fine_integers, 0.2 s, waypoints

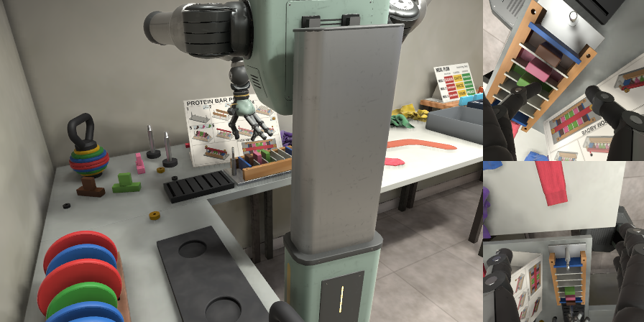R 475 -332 262, 1 0 -100, -99 -16 -1, 126, tips 0 -75 145, 23 74 147, 0 74 147, -23 74 147. L 453 59 149, -7 -3 -100, 75 66 -7, 55, tips 0 37 145, 23 -101 130, 0 -35 147, -23 -102 130. Base. Camera -686 367 548, 89 -23 -39, -26 -96 -4
47527,-33178,26172,-23851,20316,-61,12610,0,-7532,14509,2303,7365,14673,0,7365,14673,-2303,7365,14673,45286,5935,14867,-12765,-28163,822,5460,0,3702,14463,2303,-10139,13034,0,-3527,14663,-2303,-10207,12973,0,0,0

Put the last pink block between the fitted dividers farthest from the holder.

47556,-33155,26160,-23853,20323,-75,12610,0,-7528,14510,2303,7360,14675,0,7360,14675,-2303,7360,14675,46397,8546,15638,-10497,-29026,924,5476,0,3709,14468,2303,-10333,12918,0,-3536,14669,-2303,-10220,12980,-3,-8,3
